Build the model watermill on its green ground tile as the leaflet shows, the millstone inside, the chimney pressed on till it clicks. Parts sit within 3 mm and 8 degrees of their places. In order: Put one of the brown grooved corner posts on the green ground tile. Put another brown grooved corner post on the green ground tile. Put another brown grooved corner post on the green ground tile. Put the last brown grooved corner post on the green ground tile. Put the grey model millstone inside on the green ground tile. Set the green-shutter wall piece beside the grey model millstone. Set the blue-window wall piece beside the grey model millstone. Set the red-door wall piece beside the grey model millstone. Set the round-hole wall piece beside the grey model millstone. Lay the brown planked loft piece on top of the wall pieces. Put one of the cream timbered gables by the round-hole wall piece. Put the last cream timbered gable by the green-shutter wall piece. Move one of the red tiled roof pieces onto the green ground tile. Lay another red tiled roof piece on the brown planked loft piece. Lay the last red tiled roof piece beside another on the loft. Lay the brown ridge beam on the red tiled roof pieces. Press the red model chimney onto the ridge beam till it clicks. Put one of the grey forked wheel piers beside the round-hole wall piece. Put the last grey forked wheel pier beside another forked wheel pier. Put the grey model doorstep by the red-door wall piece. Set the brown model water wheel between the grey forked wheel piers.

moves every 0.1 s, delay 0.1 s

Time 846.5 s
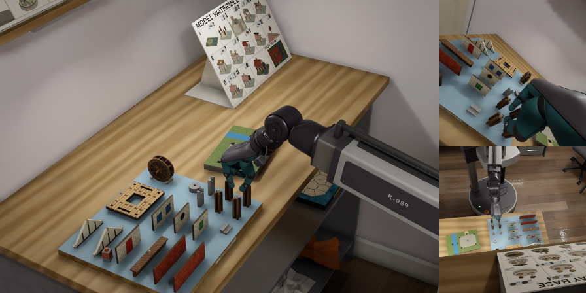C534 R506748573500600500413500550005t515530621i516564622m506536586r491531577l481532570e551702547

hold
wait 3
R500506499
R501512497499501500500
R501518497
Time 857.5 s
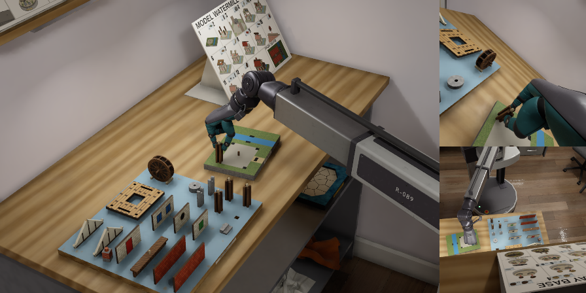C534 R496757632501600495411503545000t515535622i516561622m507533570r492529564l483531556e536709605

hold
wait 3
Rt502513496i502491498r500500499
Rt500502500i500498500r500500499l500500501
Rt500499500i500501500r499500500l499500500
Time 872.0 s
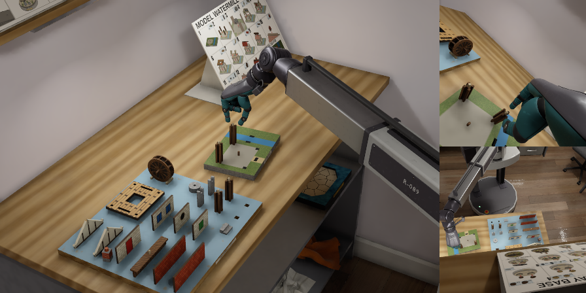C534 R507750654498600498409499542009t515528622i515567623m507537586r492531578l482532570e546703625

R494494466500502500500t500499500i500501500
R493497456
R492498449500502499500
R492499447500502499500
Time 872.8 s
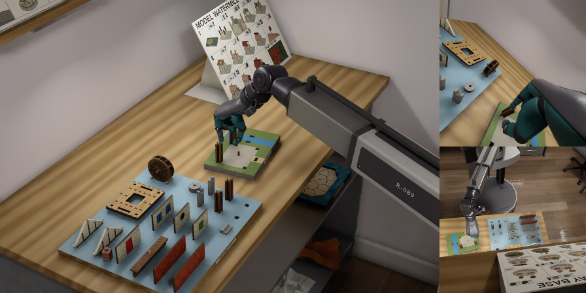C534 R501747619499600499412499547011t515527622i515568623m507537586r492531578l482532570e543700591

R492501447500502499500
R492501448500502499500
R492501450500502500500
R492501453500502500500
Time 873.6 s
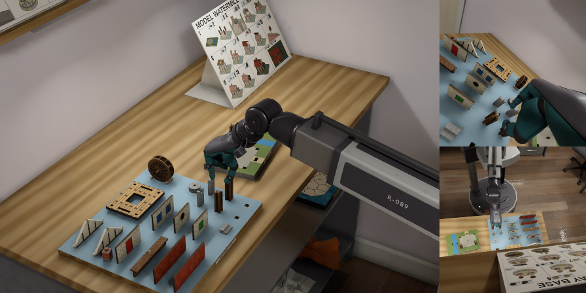C534 R496748581499600500414499552011t515527622i515568623m507537586r492531578l482532570e540702554

R499506499
R499504500
R500502501500501500500
hold
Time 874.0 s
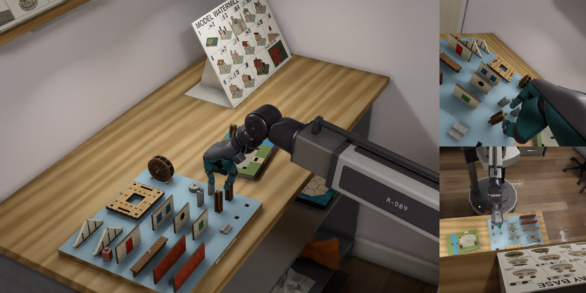C534 R495750579499600500414500551011t515527622i515568623m507537586r492531578l482532570e540704553

hold
hold
R499500500
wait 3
R499508500
R499515500
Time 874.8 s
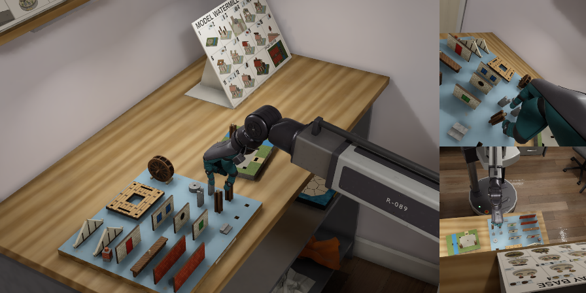C534 R495750579499600500415500552011t515527622i515568623m507537586r492531578l482532570e540704552

R500518500
R500517500
R499510500
hold
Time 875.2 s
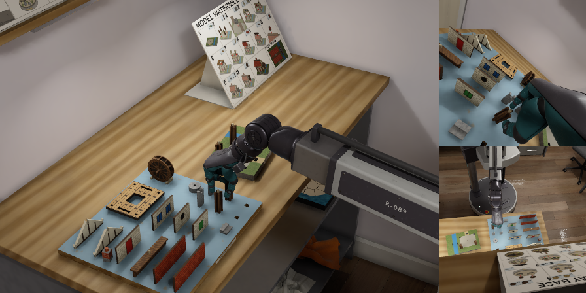C534 R495757579499600500415500552011t515527622i515568623m507537586r492531578l482532570e540709552

hold
R500500500t500502500i500497500
Rt501505500i501494499
Rt500505500
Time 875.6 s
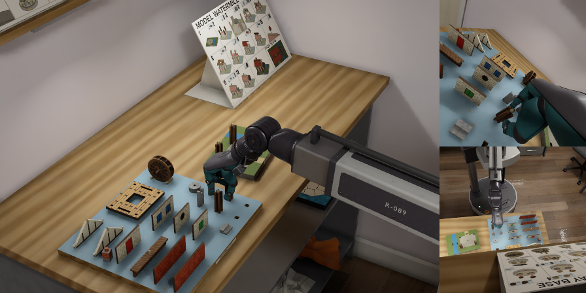C534 R495758579499600500415500552009t515527622i515567623m507537586r492531578l482532570e540710552

Rt500505500
Rt500504500i500501500
Rt500504500i499503501
Rt500504500
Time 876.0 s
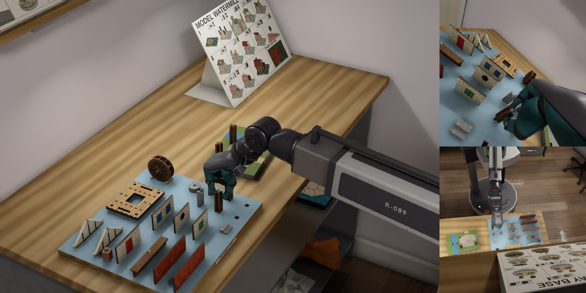C534 R495758579499600500415500552002t515533622i516563622m507537586r492531578l482532570e540710552

Rt500504500i500501500
Rt500504500i501497500
Rt500504500
Rt500503499i500498500
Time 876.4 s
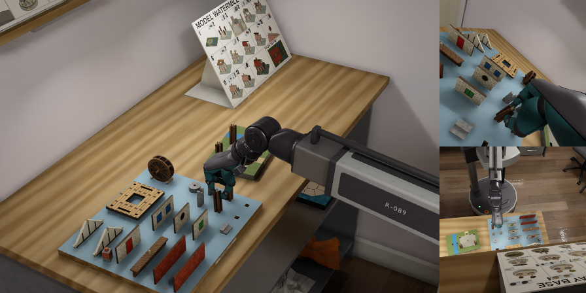C534 R495758579499600500415500552000t515536622i516565623m507537586r492531578l482532570e540710552

Rt501510495i501492498m500498497r500499496l501500498
Rt502516492i502485496m500498496l501499496
Rt502516493i502483496m500498496r500499496
R499499500m500498496r500499496l501499496
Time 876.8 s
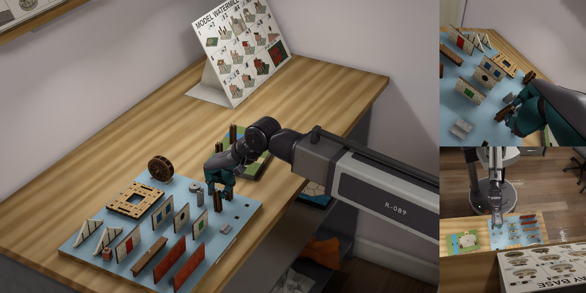C534 R495758579499600500415500552000t515539621i516564622m507535584r492531575l483532567e540710552

R499495500t502514494m500498496r500499496l501500496
R500490501m500499496r500499496
R500487501t502516493i502486496m500499496r500499496l501500496
R499487500m500499496r500499496l501500496
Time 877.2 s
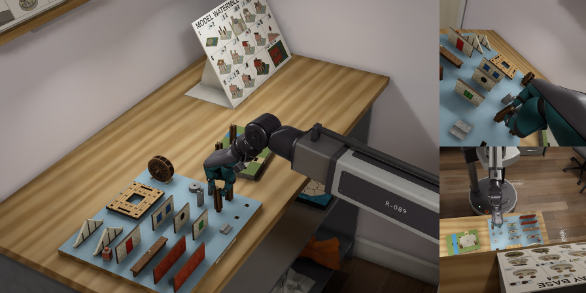C534 R496755579499600500415500552000t515537621i516563622m507533579r492530571l483531563e540708552

R499490500m500499496r500499496
R499494500m500499496r500499496l500500497
R499497501m500499496r500500496
R499498501
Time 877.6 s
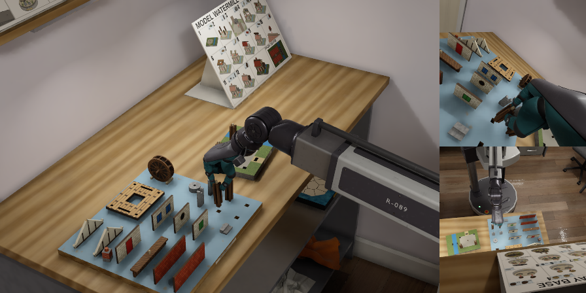C534 R495751579499600500415500552000t515538621i516564622m507532574r492528567l483531558e540705552

Rt502515494m500500497r500500497
hold
hold
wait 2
R500492500
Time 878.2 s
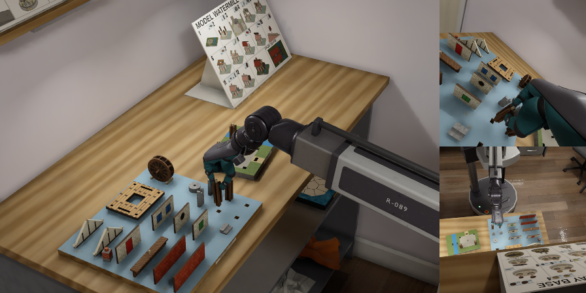C534 R495751579499600500415500552000t516538621i516564622m507532571r492528565l483531557e540704552

R500484501
R499478504
R499475509500499500500
R499478516
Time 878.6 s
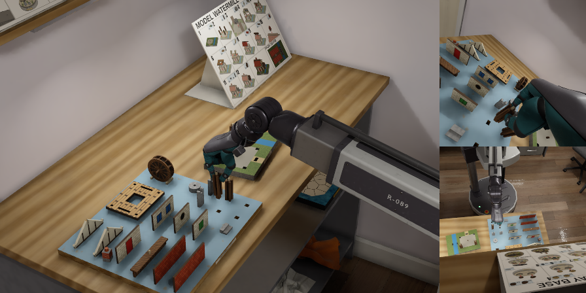C534 R495744580499600500415499552000t516538621i516564622m507532571r492528565l483531557e540700553

R499487523500498500500
R499496533500497501500
R500504541500497502500
R504510546501497502500
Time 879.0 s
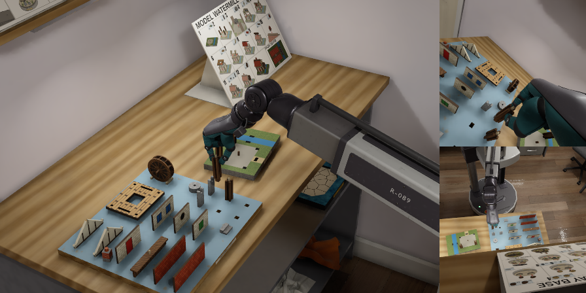C534 R495739591498600500413499549000t516538621i516564622m507532571r492528565l483531557e540694562

R509513548501496502500
R517513546501496502500
R524513543501496502500
R529513540501496501500
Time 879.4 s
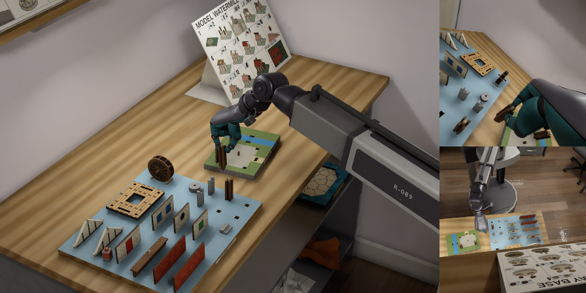C534 R501744610496600501410496544000t516538621i516564622m507532571r492528565l483531557e543699580

R529513535501497501500
R524512527501498501500
R517511519501498501500
R509510510
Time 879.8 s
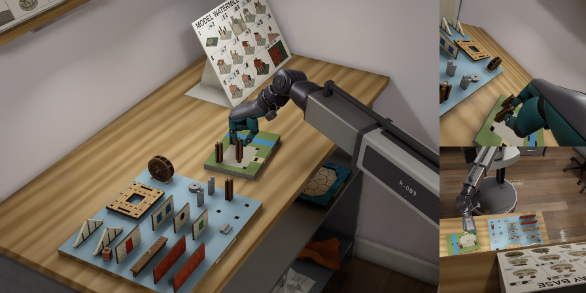C534 R512749624494600502408493540000t516538621i516564622m507532571r492528565l483531557e554704594

R503508503
R500505500
R499503500
hold
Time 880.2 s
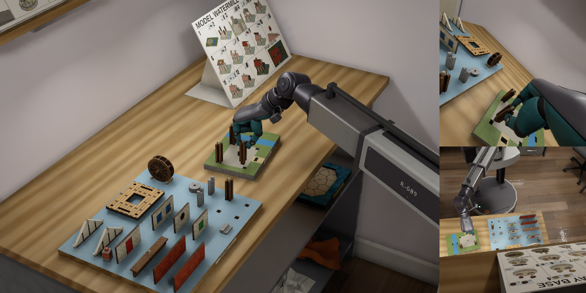C534 R513752626493600502408493539000t516538621i516564622m507532571r492528565l483531557e556707596

R499501500
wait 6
R501502498499500500500
R502503497498500500500
R502503496
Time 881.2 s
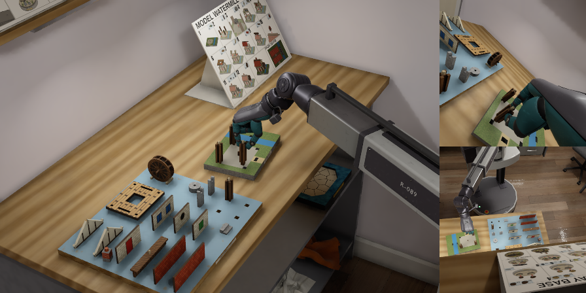C534 R514753625493600501408493539000t516538621i516564622m507532571r492528565l483531557e556707596

R501503497499500500500
R500503498t501514494i502484496m500500499r499501498l501500500
R499503500
R499503500
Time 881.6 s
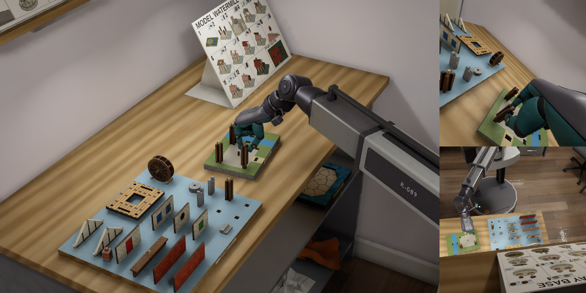C534 R514754624493600500408494539000t516538621i515564622m507532571r492528565l483531557e557708596

R499504500
R499505500
R499505500
R499505500
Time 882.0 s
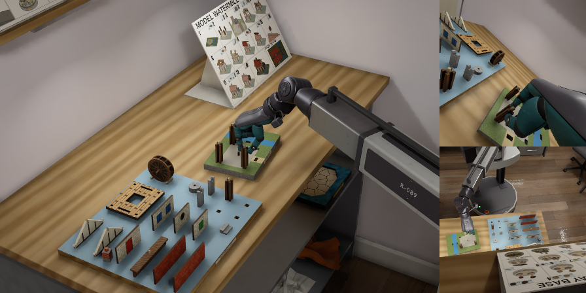C534 R514756624493600500408494539000t515538621i515564622m507532570r492529564l483531556e557710596

R499504500
hold
R499500500
hold
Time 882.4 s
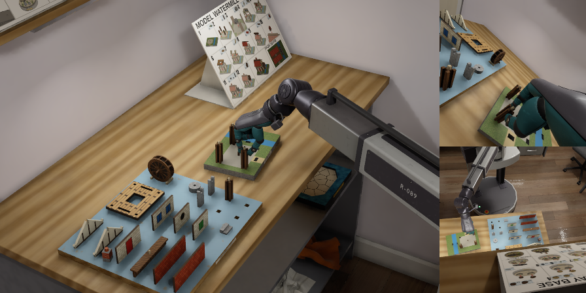C534 R514757624493600500408494539000t515538621i515564622m507532570r492529564l483531556e557711596

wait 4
Rt502510496i502489497r500500499
Rt500503499i500497499l500500501
Rt500499500i500501500r499500500l499500500
Rr499500500l501500500
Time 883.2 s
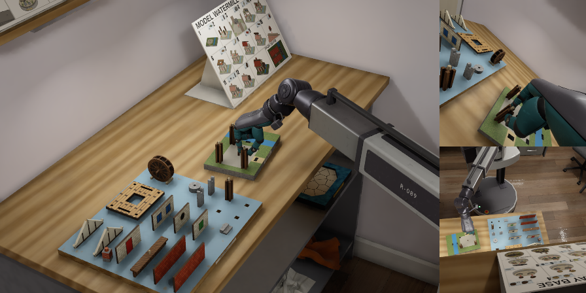C534 R514757624493600500408494539000t515538621i516564622m507532570r492529564l483531557e557711596

Rt500499500i500501500r500501500l501500500
Rt500499500r501500500l501500500
R500500499t500498500i500502500
Rt500498500
hold
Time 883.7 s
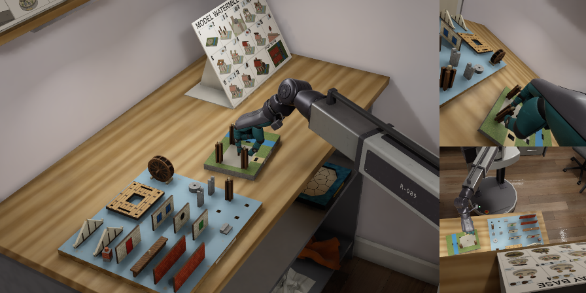C534 R514757624493600500408494539000t515535621i515567622m507532570r493529565l483531556e557711596

Rt500495500i500501500m500501508r499501506l500501504
Rt500494500m500501506r499501507l500500506
Rm499503511r499501505l500500510
Ri499499500r500501503l500500506
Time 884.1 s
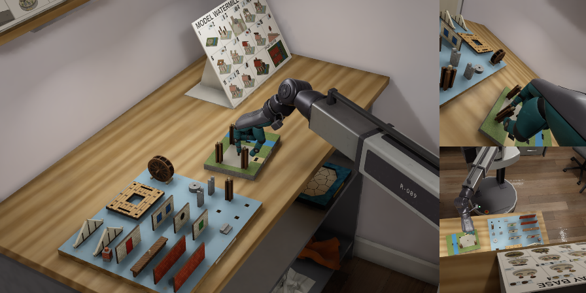C534 R514757624493600500408494539004t515531621i516568622m507533576r492529569l483531559e557711596

R499498500r500501503
R499491500m500501503r500501503l500501502
R499484500m500501503r499501503l500501502
R499480499t500499501m500501503r499501503l500501502
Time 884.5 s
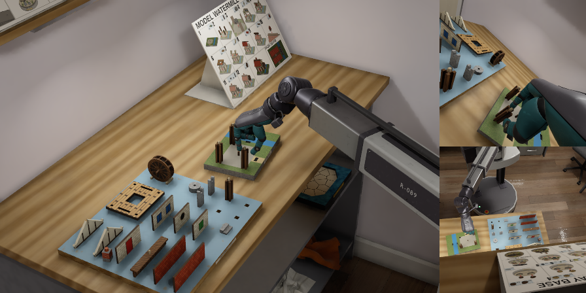C534 R514754624493600500408494539007t515529621i515567623m506535583r492531574l482531566e557709596

R497482495500500499500t500498501i500501501l500501502
R494486485500502499500m500501502r500500502l500501502
R490491474500503498500m500500502l500500502
R485495462500504498500l500500502
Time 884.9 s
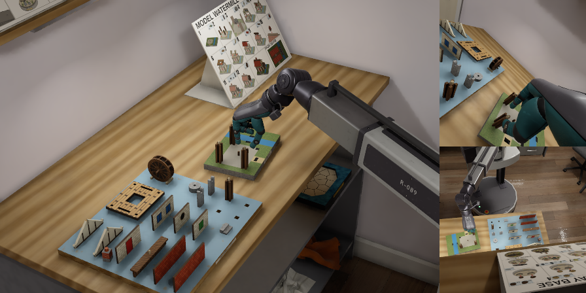C534 R513748620494600500409495541010t515527622i515568623m506536586r491532577l482533568e556703593

R482498454500505498500l500500503
R481500451500506497500l500500502
R483502453499506497500
R486503462499504498500
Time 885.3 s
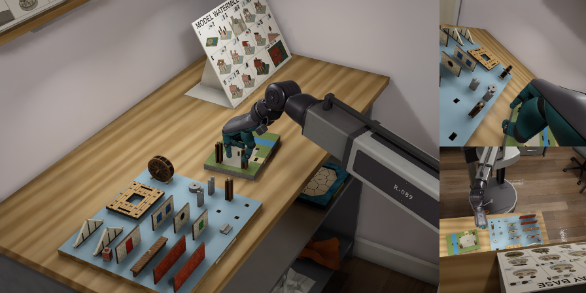C534 R506747601498600500412498548010t515527622i515568623m506536587r491531578l482532570e550701575

R489504472500503499500
R493506484
R497508493
R498507499499500499500
